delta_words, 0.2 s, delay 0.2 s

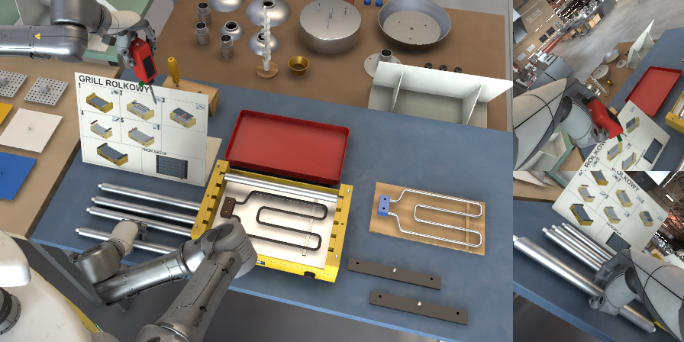R -410 1260 582, 4 99 15, 24 -16 96, 23, tips 15 30 134, 25 70 136, 6 70 135, -11 69 131. L -315 813 868, 0 100 0, -61 0 -79, 36, tips 14 -24 134, 26 -75 135, 7 -76 135, -11 -47 60. Base. Camera 1280, -3 84 54, 100 4 0

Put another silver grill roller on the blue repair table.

R up 2 open 12t499494500i500506500m500505500r500507500 L up 1 close 15t504464488i498517495m500519492r500501500 B500500500
